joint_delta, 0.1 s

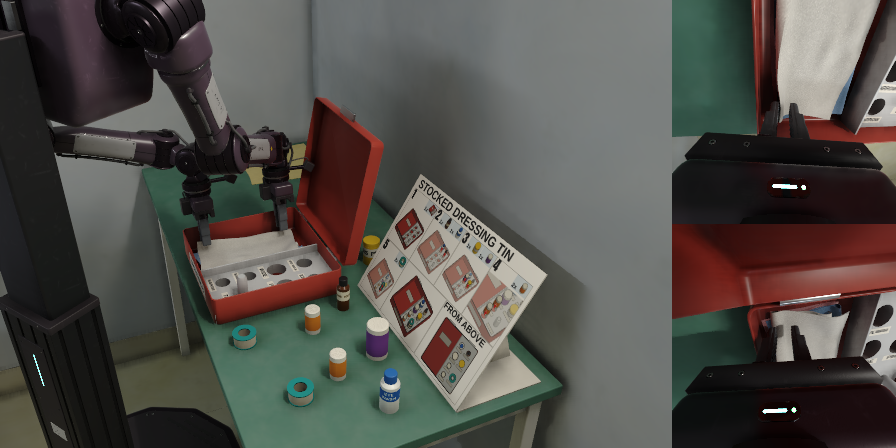R joints 19 -2 -24 53 -5 -79 62, 481 -110 47, -9 -14 -99, -55 -82 17, 20. L joints -3 4 -31 80 -38 -72 33, 316 4 49, -8 -13 -99, -55 -82 16, 15. Torso joints 944. Base. Camera -614 -984 868, 72 47 -51, 54 -84 0

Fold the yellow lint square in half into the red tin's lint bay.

R493501503541499465500500 L483487535538468462501500 B500500500
